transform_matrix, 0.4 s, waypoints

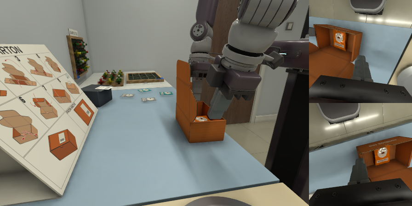R 389 1 75, 10 19 -98, 6 98 19, 0. L 430 204 105, 7 -33 -94, 8 94 -32, 0. Base. Camera 629 530 258, -16 -93 -34, -99 17 -2
right matrix: -0.993 0.056 0.104 0.389 0.075 0.979 0.188 0.001 -0.092 0.195 -0.977 0.075; gripper: 0.000
left matrix: -0.994 0.079 0.074 0.430 0.051 0.943 -0.330 0.204 -0.096 -0.324 -0.941 0.105; gripper: 0.000
base: 0.000 0.000 0.000

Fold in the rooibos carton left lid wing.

right matrix: -0.993 0.055 0.105 0.389 0.074 0.980 0.186 0.001 -0.092 0.193 -0.977 0.068
left matrix: -0.994 0.084 0.072 0.488 0.036 0.859 -0.510 0.235 -0.105 -0.504 -0.857 0.110
